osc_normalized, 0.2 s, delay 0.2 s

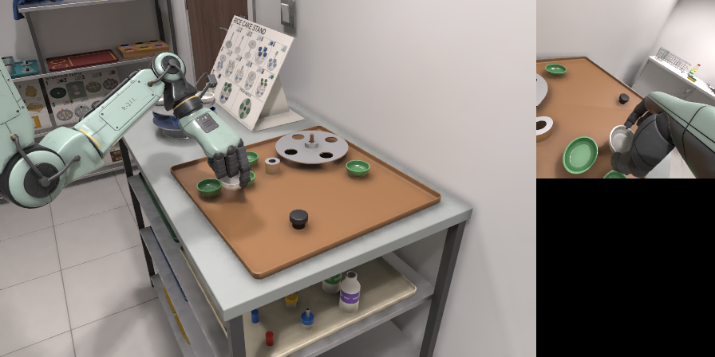R 502 -60 71, 17 -3 -99, -7 -100 2, 32, tips 20 21 148, 20 91 150, 8 53 76, -13 51 68. Base. Camera -34 -709 562, 61 61 -51, 69 -72 -3

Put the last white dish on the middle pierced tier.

[0.115, 0.253, 0.054, -0.002, 0.004, 0.106, 0.69, 0.000, 0.000, 0.000, 0.000, 0.000, 0.000, 0.000, 0.000, 0.000, 0.000, 0.000, 0.000, 0.000, 0.000, 0.000]
